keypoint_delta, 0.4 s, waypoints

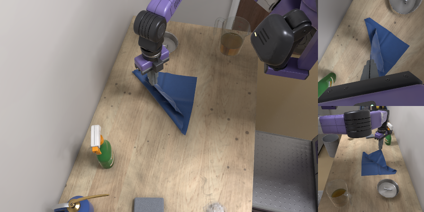R -31 797 593, 0 100 0, 81 0 58, 1. Camera 950, -1 86 52, 100 1 0

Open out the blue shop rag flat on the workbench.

R394541423503500503496501498
